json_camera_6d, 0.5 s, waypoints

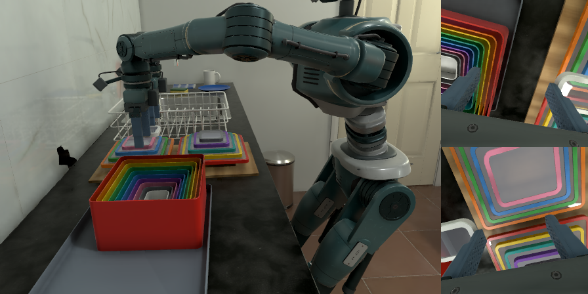R -193 -84 1051, 3 94 35, -2 -34 94, 79. L -189 -25 883, 3 95 32, -2 -32 95, 86. Base. Camera 415, -3 -94 -33
{"right": {"position": [-0.193, -0.084, 1.051], "rotation": [-0.999, 0.034, -0.006, -0.017, -0.345, 0.939], "gripper": 0.079}, "left": {"position": [-0.189, -0.025, 0.883], "rotation": [-0.999, 0.034, -0.011, -0.021, -0.317, 0.948], "gripper": 0.086}, "base": [0.000, 0.000, 0.000]}

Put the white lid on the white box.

{"right": {"position": [-0.148, -0.051, 0.969], "rotation": [-1.000, 0.030, 0.007, -0.004, -0.335, 0.942], "gripper": 0.080}, "left": {"position": [-0.146, 0.004, 0.810], "rotation": [-0.999, 0.029, 0.013, 0.003, -0.335, 0.942], "gripper": 0.087}, "base": [0.000, 0.000, 0.000]}
